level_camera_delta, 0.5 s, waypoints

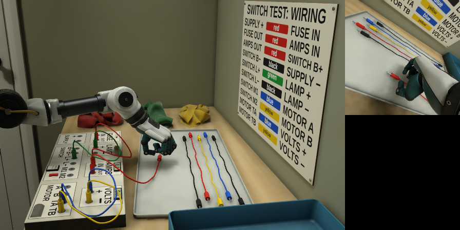R -42 479 1036, 0 100 8, 100 1 -2, 10, tips 18 29 107, 17 65 108, 7 44 74, -10 40 66, -22 39 59. Base. Camera 503, 0 31 95, 100 0 0

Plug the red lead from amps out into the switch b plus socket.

R500524501500501500499t500500500i500500500m500500500r500500499l500500499 B500500500
